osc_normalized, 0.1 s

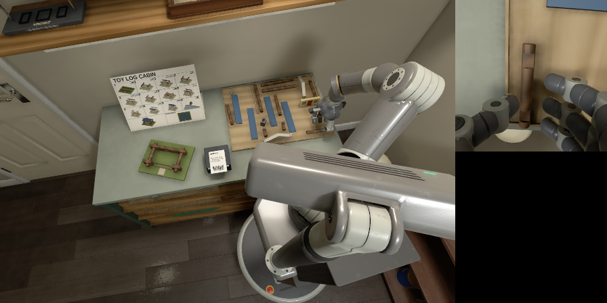R 469 -296 74, 0 0 -100, 99 -12 0, 26, tips 0 -25 176, 30 24 178, 0 23 178, -30 24 179. Base. Camera -70 266 1137, 45 -6 -89, -27 -96 -7

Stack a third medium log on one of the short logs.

[0.000, 0.000, 0.000, 0.000, 0.000, 0.000, 0.66, 0.000, 0.000, 0.000, 0.000, 0.000, 0.000, 0.000, 0.000, 0.000, 0.000, 0.000, 0.000, 0.000, 0.000, 0.000]
